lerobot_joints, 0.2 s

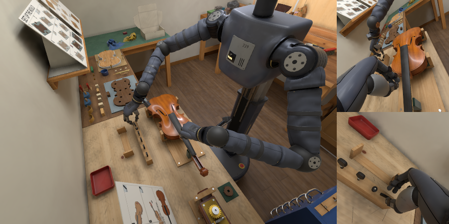R joints 59 37 -82 81 35 -51 59, 635 -193 886, 0 0 -100, 100 3 0, 17, tips 15 31 124, 25 62 126, 6 63 126, -10 40 62, -21 38 57. L joints 19 41 -28 114 77 -68 -34, 433 115 981, 0 -21 -98, -30 93 -20, 0, tips 15 -42 124, 24 -50 125, 6 -50 125, -10 -41 60, -22 -40 55. Torso joints 808. Base. Camera 679 466 1610, -27 -63 -73, -89 44 -6
{"right_j1.pos": 58.9, "right_j2.pos": 37.1, "right_j3.pos": -82.3, "right_j4.pos": 80.7, "right_j5.pos": 35.3, "right_j6.pos": -50.9, "right_j7.pos": 58.6, "right_grip.pos": 17, "right_thumb_x.pos": 15.4, "right_thumb_y.pos": 31.3, "right_thumb_z.pos": 124.5, "right_index_x.pos": 24.6, "right_index_y.pos": 62.4, "right_index_z.pos": 126.1, "right_middle_x.pos": 6.1, "right_middle_y.pos": 63.5, "right_middle_z.pos": 125.6, "right_ring_x.pos": -10.1, "right_ring_y.pos": 39.9, "right_ring_z.pos": 62.3, "right_little_x.pos": -21.1, "right_little_y.pos": 38.5, "right_little_z.pos": 56.6, "left_j1.pos": 19.3, "left_j2.pos": 40.7, "left_j3.pos": -28.5, "left_j4.pos": 114.1, "left_j5.pos": 76.5, "left_j6.pos": -67.8, "left_j7.pos": -33.9, "left_grip.pos": 0, "left_thumb_x.pos": 15.1, "left_thumb_y.pos": -41.7, "left_thumb_z.pos": 124.0, "left_index_x.pos": 23.7, "left_index_y.pos": -50.1, "left_index_z.pos": 125.2, "left_middle_x.pos": 6.0, "left_middle_y.pos": -49.9, "left_middle_z.pos": 124.8, "left_ring_x.pos": -9.7, "left_ring_y.pos": -41.2, "left_ring_z.pos": 60.3, "left_little_x.pos": -21.6, "left_little_y.pos": -40.1, "left_little_z.pos": 54.6, "t1.pos": 808.4, "forward.pos": 0.0, "left.pos": 0.0, "turn_left.pos": 0.0}

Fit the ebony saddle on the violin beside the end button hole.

{"right_j1.pos": 58.5, "right_j2.pos": 37.1, "right_j3.pos": -82.7, "right_j4.pos": 79.8, "right_j5.pos": 36.0, "right_j6.pos": -48.7, "right_j7.pos": 56.5, "right_grip.pos": 22, "right_thumb_x.pos": 15.4, "right_thumb_y.pos": 28.6, "right_thumb_z.pos": 124.5, "right_index_x.pos": 23.5, "right_index_y.pos": 65.3, "right_index_z.pos": 124.9, "right_middle_x.pos": 6.0, "right_middle_y.pos": 65.3, "right_middle_z.pos": 125.7, "right_ring_x.pos": -10.1, "right_ring_y.pos": 39.3, "right_ring_z.pos": 64.6, "right_little_x.pos": -21.1, "right_little_y.pos": 38.4, "right_little_z.pos": 58.6, "left_j1.pos": 19.3, "left_j2.pos": 40.7, "left_j3.pos": -28.5, "left_j4.pos": 114.1, "left_j5.pos": 76.6, "left_j6.pos": -67.8, "left_j7.pos": -33.9, "left_grip.pos": 0, "left_thumb_x.pos": 15.1, "left_thumb_y.pos": -43.8, "left_thumb_z.pos": 123.2, "left_index_x.pos": 22.8, "left_index_y.pos": -47.8, "left_index_z.pos": 125.3, "left_middle_x.pos": 5.9, "left_middle_y.pos": -48.1, "left_middle_z.pos": 124.5, "left_ring_x.pos": -9.8, "left_ring_y.pos": -41.3, "left_ring_z.pos": 60.2, "left_little_x.pos": -21.3, "left_little_y.pos": -40.1, "left_little_z.pos": 54.6, "t1.pos": 808.4, "forward.pos": 0.0, "left.pos": 0.0, "turn_left.pos": 0.0}
